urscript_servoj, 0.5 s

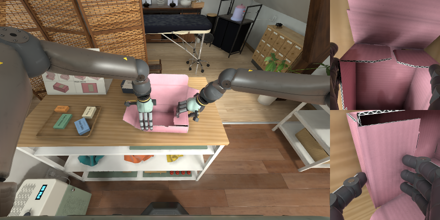R joints 94 42 -108 100 -47 1 62, 589 -108 939, 22 40 -89, 1 91 41, 48, tips 0 -35 145, 23 33 147, 0 31 146, -23 30 147. L joints 106 17 -123 91 -60 10 -15, 578 94 935, 10 0 -100, 100 2 10, 126, tips 0 76 144, 23 -74 147, 0 -74 147, -23 -74 147. Torso joints 768. Base. Head 0 49. Camera 130 -2 1493, 66 0 -75, 0 -100 0
servoj([1.6329, 0.7245, -1.8781, 1.7495, -0.8288, 0.0227, 1.0837]) # right
rq_move(158) # right
set_thumb([0.000, -0.035, 0.145]) # right
set_index([0.023, 0.033, 0.147]) # right
set_middle([0.000, 0.031, 0.146]) # right
set_ring([-0.023, 0.030, 0.147]) # right
servoj([1.8558, 0.2926, -2.1448, 1.5890, -1.0455, 0.1699, -0.2630]) # left
rq_move(0) # left
set_thumb([0.000, 0.076, 0.144]) # left
set_index([0.023, -0.074, 0.147]) # left
set_middle([0.000, -0.074, 0.147]) # left
set_ring([-0.023, -0.074, 0.147]) # left
set_torso([0.768])
set_base([0.000, 0.000, 0.0000])
set_head([-0.0005, 0.8485])

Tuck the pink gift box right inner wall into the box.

servoj([1.6354, 0.7100, -1.8815, 1.7428, -0.8363, 0.0088, 1.0855]) # right
rq_move(192) # right
set_thumb([0.000, -0.028, 0.144]) # right
set_index([0.023, 0.029, 0.146]) # right
set_middle([0.000, 0.029, 0.146]) # right
set_ring([-0.023, 0.027, 0.146]) # right
servoj([1.8375, 0.2766, -2.1539, 1.5442, -1.0525, 0.2200, -0.2908]) # left
rq_move(19) # left
set_thumb([0.000, 0.065, 0.149]) # left
set_ring([-0.023, -0.073, 0.147]) # left
set_base([0.000, 0.000, -0.0003])
set_head([0.0011, 0.8475])
